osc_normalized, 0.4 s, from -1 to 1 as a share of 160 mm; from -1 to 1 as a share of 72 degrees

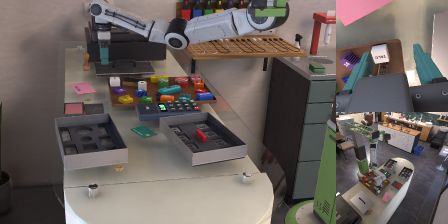R 850 -438 1110, 0 -1 -100, 1 -100 1, 70. Base. Camera 951 1457 1660, -18 -90 -38, -98 19 3

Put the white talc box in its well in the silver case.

[-0.186, 0.165, -0.122, 0.009, 0.001, 0.000, -0.15, 0.000, 0.000, 0.000]
